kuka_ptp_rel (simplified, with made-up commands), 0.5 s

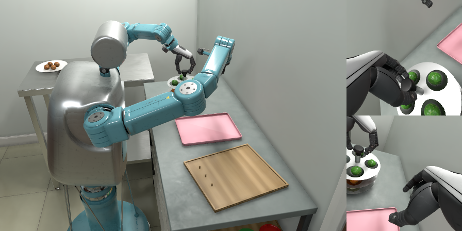R joints 117 4 -78 58 104 -71 5, 581 88 232, -17 12 -98, 58 82 0, 37, tips 15 11 125, 15 82 125, 6 43 74. L joints 145 70 -108 127 83 -79 58, 480 288 191, 0 0 -100, -100 -1 0, 34, tips 15 -22 124, 21 -71 126, 4 -72 125. Torso joints 195. Base. Camera 211 -1045 793, 13 83 -54, 99 -16 -2

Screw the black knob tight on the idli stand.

R: PTP_REL {A1 0.09, A2 -0.09, A3 0.00, A4 -0.03, A5 -0.01, A6 -0.03, A7 0.07}
R: GRIP(37.1)
L: PTP_REL {A1 1.13, A2 -15.25, A3 -3.80, A4 -3.79, A5 1.54, A6 -19.51, A7 43.50}
L: GRIP(34.3)
